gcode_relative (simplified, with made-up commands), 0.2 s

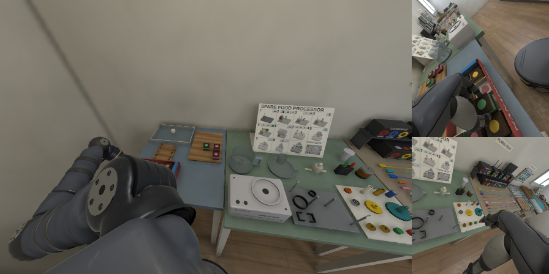R 541 -154 352, 0 0 -100, 100 0 0, 96, tips 15 -12 123, 21 106 124, 4 106 125, -13 107 122, -28 104 102. L 46 565 66, 0 0 -100, -73 69 0, 22, tips 15 -21 125, 15 -72 126, 7 -44 68, -10 -41 61, -22 -40 56. Base. Head 54 41. Camera 99 69 660, 44 61 -66, 81 -59 0

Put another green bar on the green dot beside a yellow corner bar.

T2 G91 G1 X-1.0 Y1.2 Z-0.2 A0.0 B0.0 C0.0 S6.9
T2 M100 (ring) 0.2 0.3 -1.0
